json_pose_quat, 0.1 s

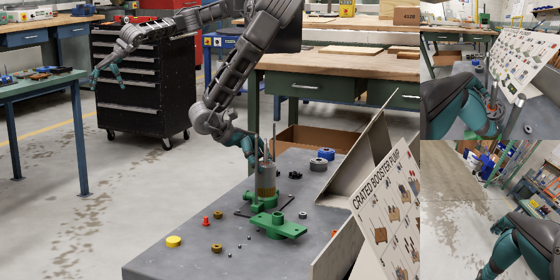R 612 -174 208, 0 0 -100, 100 0 0, 96, tips 15 -12 123, 21 106 124, 4 106 125, -13 107 122. L 86 557 126, -52 31 -80, 53 85 -1, 36, tips 16 -12 125, 15 -82 126, 6 -45 63, -10 -44 56. Base. Camera 277 2028 663, -3 -95 -30, -100 4 -2
{"right": {"position": [0.612, -0.174, 0.208], "rotation": [0.000, -0.707, -0.707, 0.000], "gripper": 0.096, "thumb": [0.015, -0.012, 0.123], "index": [0.021, 0.106, 0.124], "middle": [0.004, 0.106, 0.125], "ring": [-0.013, 0.107, 0.122]}, "left": {"position": [0.086, 0.557, 0.126], "rotation": [0.307, -0.260, -0.912, -0.084], "gripper": 0.036, "thumb": [0.016, -0.012, 0.125], "index": [0.015, -0.082, 0.126], "middle": [0.006, -0.045, 0.063], "ring": [-0.010, -0.044, 0.056]}, "base": [0.000, 0.000, 0.000]}

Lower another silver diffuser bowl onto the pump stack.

{"left": {"position": [0.093, 0.552, 0.131], "rotation": [0.307, -0.259, -0.912, -0.084], "gripper": 0.046, "thumb": [0.016, -0.003, 0.125], "index": [0.015, -0.090, 0.125], "middle": [0.006, -0.044, 0.066], "ring": [-0.010, -0.043, 0.058]}}
